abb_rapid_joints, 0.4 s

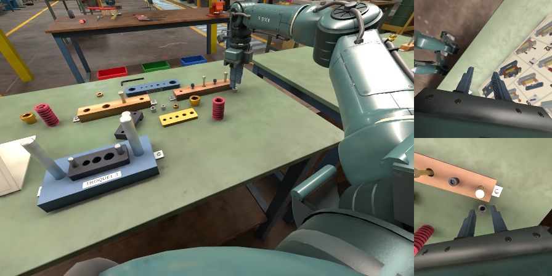R joints 112 45 -122 48 -68 89 -24, 567 -460 40, -1 0 -100, 38 -92 0, 32. L joints 136 66 -106 99 113 -113 -35, 389 360 188, 0 0 -100, 94 34 0, 40. Torso joints 249. Base. Head -32 43. Camera 100 -44 333, 62 -39 -68, -53 -85 0
T_ROB_R: MoveAbsJ [111.7,44.7,-122.4,48.3,-67.7,88.8,-23.5], vmax, fine, tool0;
T_ROB_R: g_MoveTo 31.7;
T_ROB_L: MoveAbsJ [135.7,65.7,-106.1,99.0,113.0,-112.7,-34.6], vmax, fine, tool0;
T_ROB_L: g_MoveTo 39.9;
Set_torso [249.5];
Set_base [0.0,0.0,0.0];
Set_head [-32.0,43.0];

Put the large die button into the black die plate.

T_ROB_R: MoveAbsJ [110.8,45.4,-122.4,49.8,-68.0,87.3,-22.8], vmax, fine, tool0;
T_ROB_L: MoveAbsJ [135.7,65.6,-106.1,99.0,113.0,-112.7,-34.5], vmax, fine, tool0;
Set_base [0.0,0.2,0.0];
